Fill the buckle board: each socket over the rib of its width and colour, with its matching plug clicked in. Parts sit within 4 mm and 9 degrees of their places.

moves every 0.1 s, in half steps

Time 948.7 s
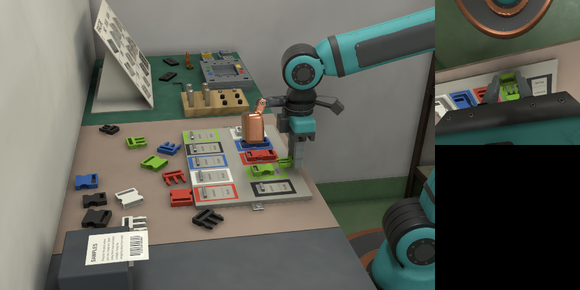C528 R544646504500600500514500401033

R500512500
R498516499
R494514499500498500500
R492512499
R486506498
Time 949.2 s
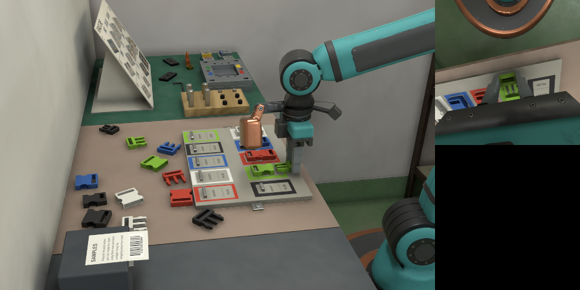C528 R543649504500600500515500401033

R484502497
R477498497
R473498497
R469500497
R469500497
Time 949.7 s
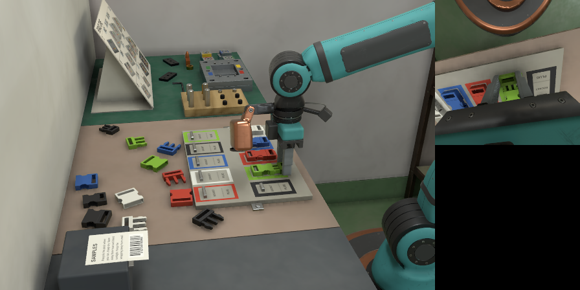C528 R537649503501600500515500401033

R471498496
R476498496499500502500
R484498497
R492498499
R500498500
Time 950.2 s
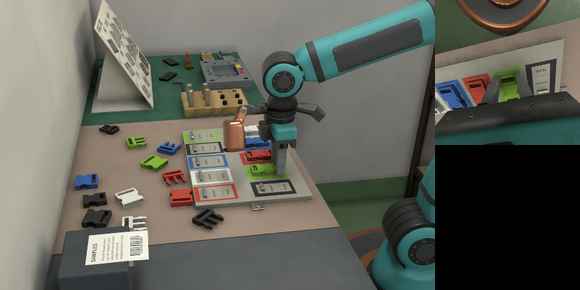C528 R534649503501600500515500401033

R506498501
R508498501
R508498501
hold
hold
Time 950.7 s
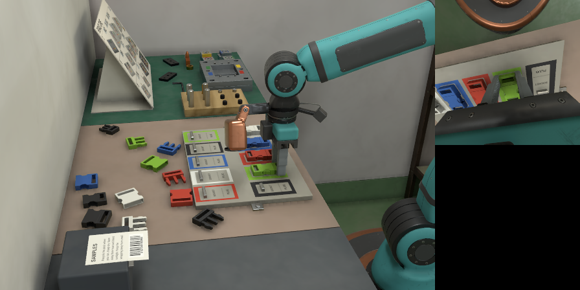C528 R534649503499600500515500401033

R505498502501500498511
hold
hold
hold
R501492498
R501480498
